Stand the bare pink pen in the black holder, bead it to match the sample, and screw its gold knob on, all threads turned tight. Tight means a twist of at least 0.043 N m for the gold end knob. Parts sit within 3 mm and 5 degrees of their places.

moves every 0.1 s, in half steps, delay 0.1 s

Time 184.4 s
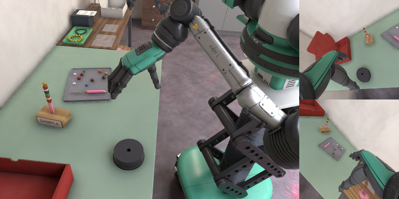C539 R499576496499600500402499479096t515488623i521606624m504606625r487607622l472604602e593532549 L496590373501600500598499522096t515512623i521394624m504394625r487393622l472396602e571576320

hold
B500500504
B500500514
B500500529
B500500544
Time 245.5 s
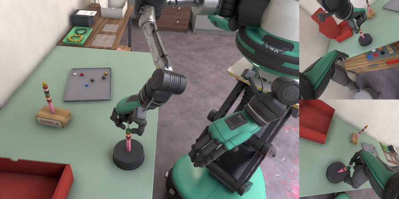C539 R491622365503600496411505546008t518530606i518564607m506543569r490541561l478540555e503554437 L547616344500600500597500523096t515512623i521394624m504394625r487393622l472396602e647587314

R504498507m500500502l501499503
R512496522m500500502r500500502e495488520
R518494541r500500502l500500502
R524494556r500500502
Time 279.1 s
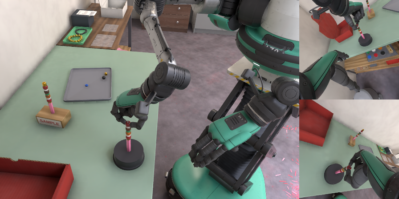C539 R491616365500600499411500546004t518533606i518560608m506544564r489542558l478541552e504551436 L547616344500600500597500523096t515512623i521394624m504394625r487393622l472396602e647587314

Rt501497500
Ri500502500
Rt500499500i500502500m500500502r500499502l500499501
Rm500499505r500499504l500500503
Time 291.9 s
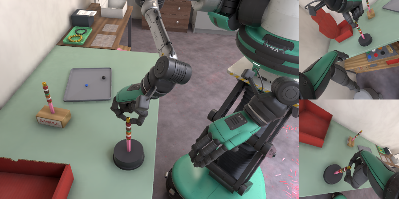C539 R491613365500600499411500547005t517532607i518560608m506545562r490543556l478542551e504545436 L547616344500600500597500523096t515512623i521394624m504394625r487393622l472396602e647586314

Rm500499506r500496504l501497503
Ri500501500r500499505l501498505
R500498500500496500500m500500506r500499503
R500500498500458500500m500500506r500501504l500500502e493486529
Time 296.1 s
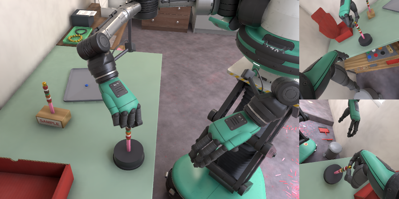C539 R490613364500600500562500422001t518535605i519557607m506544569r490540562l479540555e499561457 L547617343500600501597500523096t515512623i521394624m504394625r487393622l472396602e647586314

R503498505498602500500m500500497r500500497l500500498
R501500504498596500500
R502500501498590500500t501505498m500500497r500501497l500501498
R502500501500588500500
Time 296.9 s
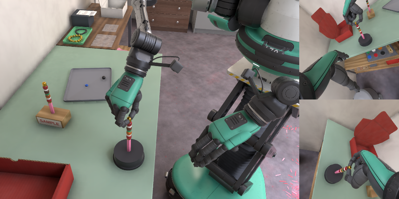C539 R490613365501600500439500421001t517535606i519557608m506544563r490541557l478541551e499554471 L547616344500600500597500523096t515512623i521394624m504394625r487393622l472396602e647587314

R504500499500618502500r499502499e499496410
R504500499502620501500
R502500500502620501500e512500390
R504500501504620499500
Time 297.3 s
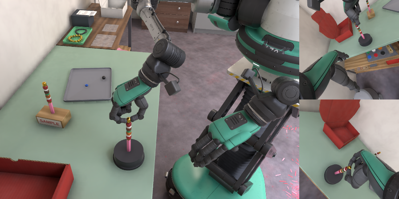C539 R491613365501600498401500489001t517535606i519557608m506545563r490543556l478542551e499554455 L547616344500600500597500523096t515512623i521394624m504394625r487393622l472396602e647587314

R504500501504598499500e522500412
R504500501504556499500
hold
hold
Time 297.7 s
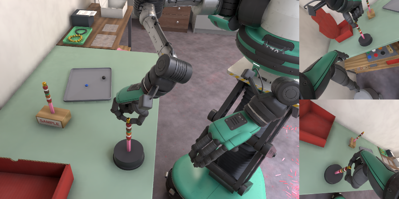C539 R491613365500600499410501543001t517535606i519557608m506545563r490543556l478542551e503554438 L547616343500600500597500523096t515512623i521394624m504394625r487393622l472396602e647586314

hold
hold
Rt501504498i500496497
Rt500502499i500498499
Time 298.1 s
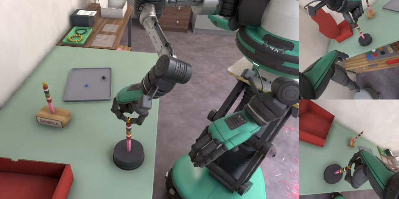C539 R491613365500600499410501543001t517535606i519557608m506545563r490543556l478542551e503554438 L547616344500600500597500523096t515512623i521394624m504394625r487393622l472396602e647586314

Rt500499500i500501500
hold
Rt500498500i500501500
Rt500497501i500502500
Rt500495500i500504500
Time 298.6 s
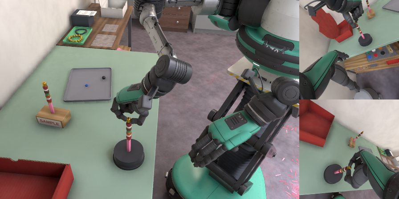C539 R491613365500600499410501543004t517533606i519559608m506545563r490543556l478542551e503554438 L547616344500600500597500523096t515512623i521394624m504394625r487393622l472396602e647586314

Rt500497500
Rt500500499i499503500m500499504r500498504l500499502
Rt500501500m500498507r500499503l501498505
R500500500500496500500m500498507r500498507l500499504
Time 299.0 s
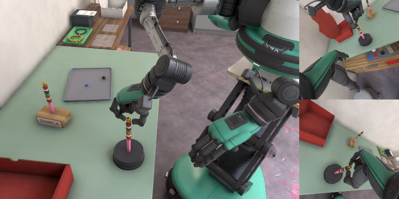C539 R491613365500600499410501543009t517530606i518563608m506544565r490542558l478541552e503554438 L547616344500600500597500523096t515512623i521394624m504394625r487393622l472396602e647586314

R498500499500460500500m500500506r500500504
R498498499500416500500m500501505r500500504l500500502
R496498501498388500500r500500502e479486600
R497496503498382500500r500500502l501500502
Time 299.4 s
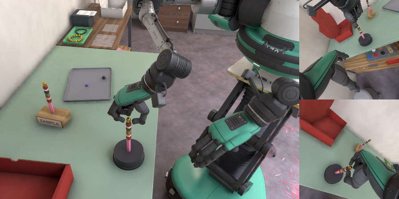C539 R491613365501600500400501508008t517530606i518564608m506543573r490541563l478540557e501553444 L547617343500600501597500523096t515512623i521394624m504394625r487393622l472396602e647586314

R498498500498380500500
R497498497498380500500r500500501l500500502e499502595
R497498497498386499500r500499501
R498496499498394499500l500499501e505494554
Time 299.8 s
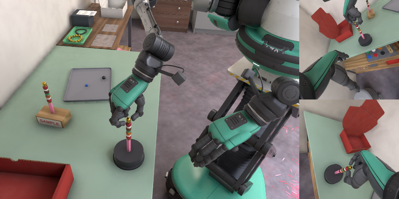C539 R490613364500600500427500432008t517530606i518564608m506543574r490541565l478540559e499553464 L547616344500600500597500523096t515512623i521394624m504394625r487393622l472396602e647587314

R500498500498402499500r500499501
R498496499498410499500
R497498497498414499500l501500500
R497496495498412499500
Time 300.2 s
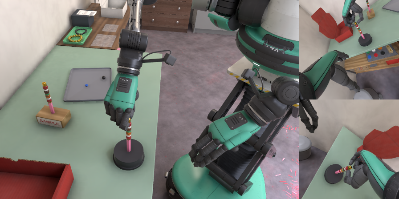C539 R490613364500600501484501401008t517530606i518564608m506543574r490540566l478539559e500553471 L547616344500600500597500523096t515512623i521394624m504394625r487393622l472396602e647586314

R499498496498410499500e496542468
R499498496498406499500
R500500498500396498500
R501498498498396499500
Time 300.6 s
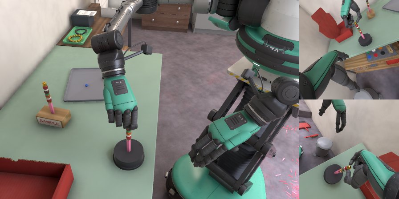C539 R490613364500600500545500411008t517530606i518564608m506543574r490540566l479539559e499559466 L547616344500600500597500523096t515512623i521394624m504394625r487393622l472396602e647586314

R503498497498432499500
R502500500500472500500
hold
hold
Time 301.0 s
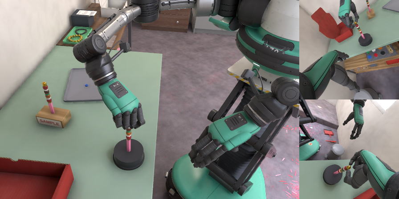C539 R490613363500600499577499436008t517530606i518564608m506543574r490540566l479539559e499563454 L547617343500600500597500523096t515512623i521394624m504394625r487393622l472396602e647586314

hold
R500498500
R500498502
hold
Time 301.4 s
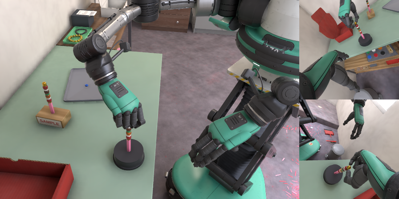C539 R490613363500600499577500436008t517530606i518564608m506543574r490540566l479539559e499563453 L547616344500600500597500523096t515512623i521394624m504394625r487393622l472396602e647586314

hold
R500498502
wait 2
R500500500t501505500i501495500
hold
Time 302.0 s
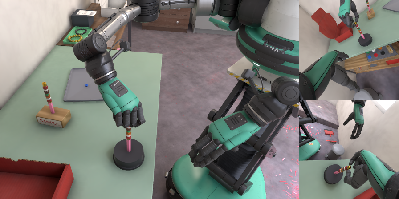C539 R490612364500600499577500436008t517530606i518563608m506543574r490540566l479539559e499562454 L547616344500600500597500523096t515512623i521394624m504394625r487393622l472396602e647586314

Rt500504500i500495500
Ri501495500
Rt500498500i500498499
Rt501501498i501497497m500500498r500501498l500500499
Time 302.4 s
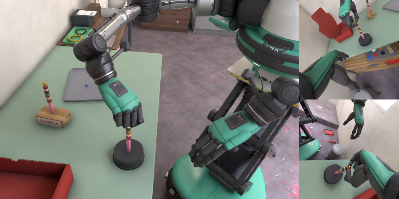C539 R490612364500600499577500436002t517534606i518559609m506543574r490540566l479539559e499563454 L547616344500600500597500523096t515512623i521394624m504394625r487393622l472396602e647586314

Rt501504497i501496496m500500497r500500497l500500497
Rm500500497r500500497l501500497
R500500500500526500500t500505498i501495498m500500497r500500497
R500500502500570502500m500500497r500500497l501501498e496486567
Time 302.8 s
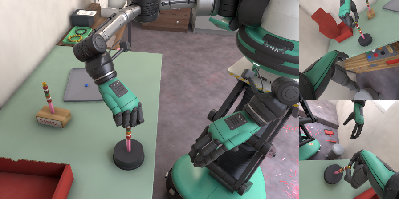C539 R490613364500600499577500436001t518534605i519557607m507544571r490540563l479539557e499563454 L547616344500600500597500523096t515512623i521394624m504394625r487393622l472396602e647586314

R499500504500600502500m500500497r500500497l500500498
R499500506498604500500i500494498m500500497r500500497l500500498
R501500504498598499500t501505498m500500497r500501497l500500498
R501502504498594500500e504472540
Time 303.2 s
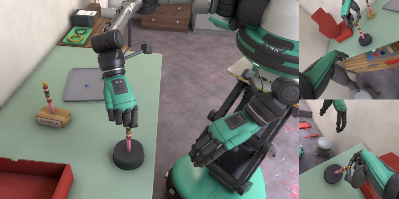C539 R490613364499600500530500405001t517534606i519557607m507544567r490540560l479540554e499559467 L547616344500600500597500523096t515512623i521394624m504394625r487393622l472396602e647586314

R500502502500592500500m500500497r500501498l500501498
R501502504500594500500
R502500501500598500500
R502500501500604502500m500501499r500501499l500501499
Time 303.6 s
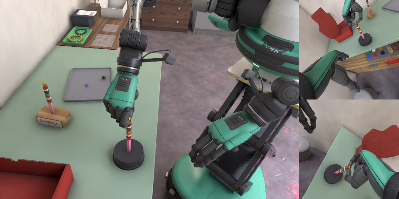C539 R490613365501600500467500406001t517535606i518557607m507544564r490541557l478541552e499555472 L547616343500600500597500523096t515512623i521394624m504394625r487393622l472396602e647587314

R502500500500612502500
R502500500502616501500
R502502500502620501500r499501499
R502502500502620501500e510504390
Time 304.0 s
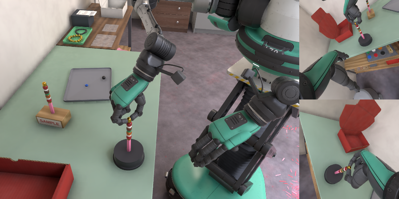C539 R490613365501600499411500454001t517534606i518557608m507545563r490542557l478541551e499555462 L547616344500600500597500523096t515512623i521394624m504394625r487393622l472396602e647587314

R502502500502620501500
R504500501504610499500e523502400
R506502501504570499500
hold
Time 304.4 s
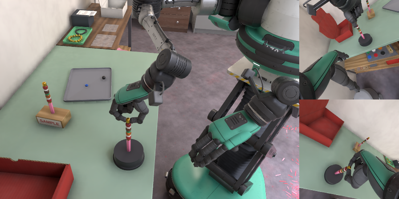C539 R491613365501600498405501532001t518535606i519557607m507545563r489542556l478542551e502557442 L547616344500600500597500523096t515512623i521394624m504394625r487393622l472396602e647586314

R500500502
Rt501504498i501496498
Rt501502499i500498499
Rm500500502r500500501l501500501
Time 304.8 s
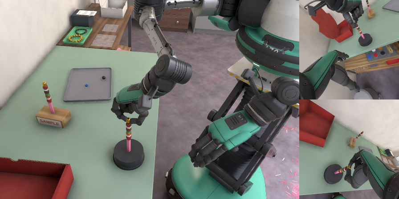C539 R491613365500600499410501543001t518535606i519557607m507545563r489542556l478542551e503557438 L547616344500600500597500523096t515512623i521394624m504394625r487393622l472396602e647587314

Rt500501499
Rt500501500i500499500m500500501l500500501
Rt499500500m500500499r500500499l500500499
Rt500499500i500501500
Rt500498500i500501500
Rt501497500i500502500m500500499
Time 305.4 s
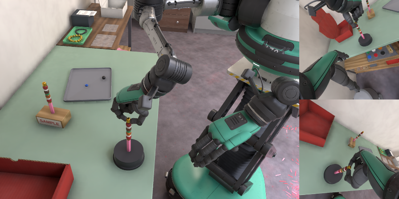C539 R491613365500600499410501543003t517534606i518559608m507545564r490542556l478542551e503557438 L547616344500600500597500523096t515512623i521394624m504394625r487393622l472396602e647587314

Rt500496500i499503499
hold
Rt500499500i500503500m500499505r500499504l501498502
R500498500500472500500m500498507l501498505
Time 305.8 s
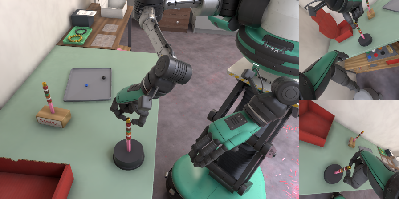C539 R491613365500600499410501543008t518529606i518562607m507545563r490542556l478541551e503557438 L547616344500600500597500523096t515512623i521394624m504394625r487393622l472396602e647587314

R498498500500428500500m500498507r500499507l500499504
R497498503500396500500m500500506r500499505l500499502e480482594
R499500502498384500500r500499505l500500502
R498498500498380500500m500501503r500500502
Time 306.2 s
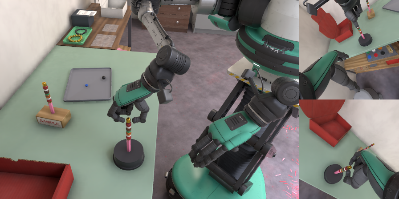C539 R491613365500600500400500494008t518530606i518563608m507543572r490540564l478539555e500555448 L547616343500600500597500523096t515512623i521394624m504394625r487393622l472396602e647586314

R500500500500380500500r500500502e497500604
R498498499500384500500l501500502
R498498499498392499500
R498498499498398499500
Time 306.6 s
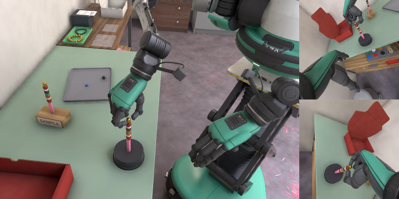C539 R491613365500600501436501423008t518530606i518563608m507543574r490540566l479539558e499554467 L547616344500600500597500523096t515512623i521394624m504394625r487393622l472396602e647586314

R498498499498404499500l500500502e503502520
R498498499498410499500
R497498497498410499500l500500501
R499500496498408499500e497534470
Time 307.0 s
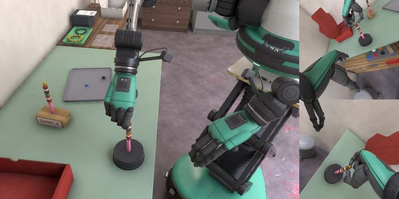C539 R490613365499600501496500400008t518530606i518563608m507543574r490540566l479539560e499555472 L547616344500600500597500523096t515512623i521394624m504394625r487393622l472396602e647586314

R499498496498404499500
R501500498500396498500
R501498498500394498500
R503498497500426498500
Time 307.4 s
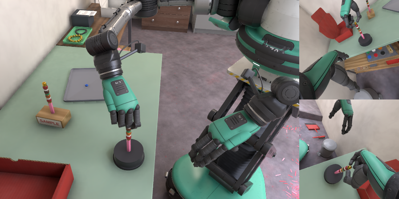C539 R490613364499600499560500420008t518530606i518563608m507543574r490540566l479539560e499561463 L547616344500600500597500523096t515512623i521394624m504394625r487393622l472396602e647586314

R501498498500468500500
hold
R499498502500500500500
hold
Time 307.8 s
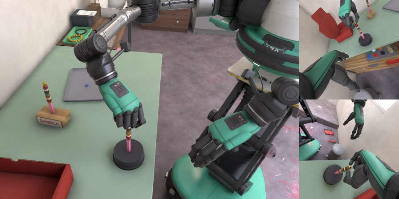C539 R490613364500600499577500436008t518530606i518563608m507543574r490540566l479539560e499563454 L547616344500600500597500523096t515512623i521394624m504394625r487393622l472396602e647586314

R500500500
Rt500505500i500495500
hold
Ri501495500
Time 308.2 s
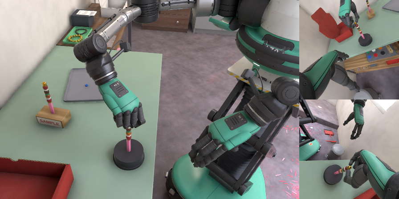C539 R490613364500600499577499436005t518532606i518561608m507543574r490540566l479539560e500563454 L547616343500600500597500523096t515512623i521394624m504394625r487393622l472396602e647586314

Rt500502500i501495500
Rt500499500i500499499
Rt500501499i500497498m500500498r500500498l500500498
Rt501504497i501496497m500500497r500500497l501500497
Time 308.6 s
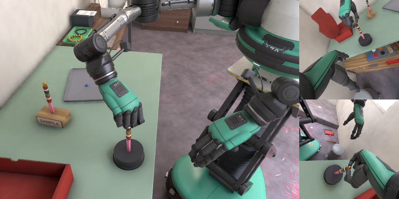C539 R490613364500600499577499436003t518533606i518558608m507543574r490540566l479539560e500563454 L547616344500600500597500523096t515512623i521394624m504394625r487393622l472396602e647586314

Rm500500497r500500497
R500500500500524502500t500506498i501494498m500500497r500500497l501501497
R498500500500570502500m500500497r500500497
R497500505500600500500m500500497r500500497l500500498e497478587
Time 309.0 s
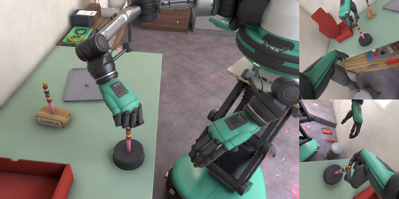C539 R490613363499600500569500428001t518534606i519557608m507543570r490540562l479540556e499563455 L547617343500600500597500523096t515512623i521394624m504394625r487393622l472396602e647586314

R499500506500604498500i501494497m500500497r500500497l500500498
R501500504500598500500
R500500502498594500500m500500497r500501497l500501498
R500502502498592500500
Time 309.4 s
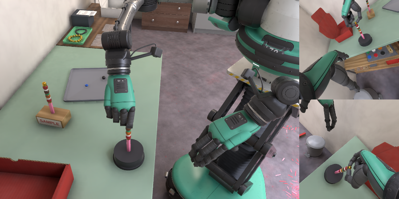C539 R490613364500600500506500400001t517534606i519557608m507544566r490540559l479540553e499559470 L547616344500600500597500523096t515512623i521394624m504394625r487393622l472396602e647587314

R503502503500594500500
R503502503500600500500t502506498m500501498r500501499l500501498
R502502501500604500500
R502502500500610502500
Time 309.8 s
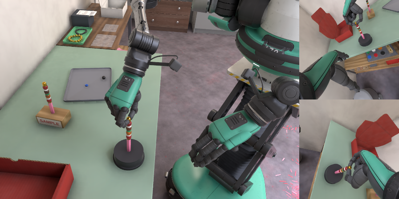C539 R490613365501600499443500418001t517535606i519557607m507544564r490541557l478542551e499557471 L547616344500600500597500523096t515512623i521394624m504394625r487393622l472396602e647587314

R502500500502616501500m500501499r499501499
R502500500502620501500e502502399
R502502500502622500500
R504502499504622499500e518508389
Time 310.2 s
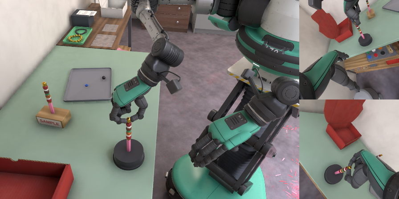C539 R490613365501600498402500483001t517535606i519557608m507545562r490542556l478542551e499557457 L547616344500600500597500523096t515512623i521394624m504394625r487393622l472396602e647587314

R506502501504610499500e522496398
R504500501504570501500
R502500501
hold
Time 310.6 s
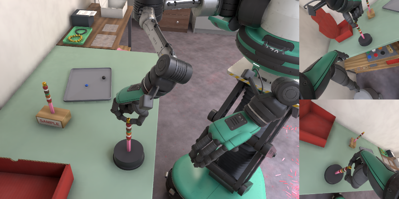C539 R491613365500600499410500543001t517535606i519557608m507545562r490542556l478542551e502557439 L547617343500600500597500523096t515512623i521394624m504394625r487393622l472396602e647587314

hold
hold
hold
Rt501504498i500496498r500501500
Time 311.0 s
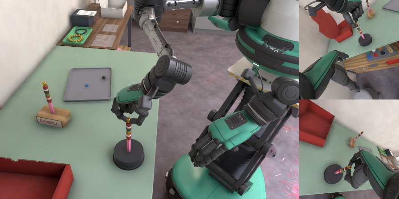C539 R491613365500600499410500543001t518535606i519557608m507545562r490542556l478542551e503557438 L547616344500600500597500523096t515512623i521394624m504394625r487393622l472396602e647587314

Rt500501500i500499500r500501500
Rt500499500i500501500r500499500
Rt500498500i500501500r500499500
Rt500497500i500502499
Rt500497500i500502500
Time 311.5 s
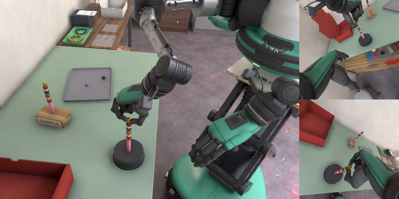C539 R491613365500600499410500543003t517533606i518558608m507545562r490542556l478542551e503557438 L547616344500600500597500523096t515512623i521394624m504394625r487393622l472396602e647587314

Rt500497500i500503500
Rt500499500i500504500m500499502r500500502l500499501
R500498500500490500500m500498507r500500504l500499503
R498498500500450500500i499502500m500498507r500499503l501498506e489486540
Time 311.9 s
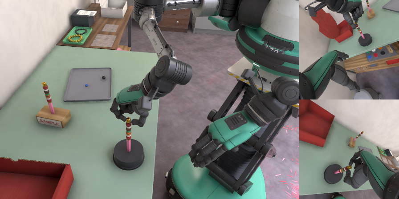C539 R491613365500600499410500543008t517530606i518562608m507545563r490542557l478542551e503557438 L547616344500600500597500523096t515512623i521394624m504394625r487393622l472396602e647587314

R499496502500410500500m500499507r500499506l500499504
R497494505498386500500m499500505l500500502
R499498504500380498500r500500504l500500502e486492611
R498498500500380500500r500500502
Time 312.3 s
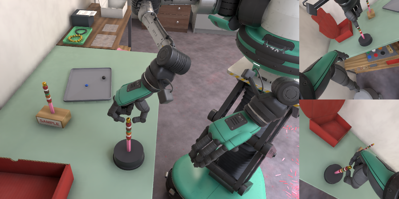C539 R491613365500600500400500493008t517530606i518564608m506543572r490540563l478540556e500555450 L547616343500600500597500523096t515512623i521394624m504394625r487393622l472396602e647586314

R500498498498382500500m500501501r500500502
R500498498498388499500l501500502e504502575
R498498499498394499500t500500501
R496498499498402499500m500500501
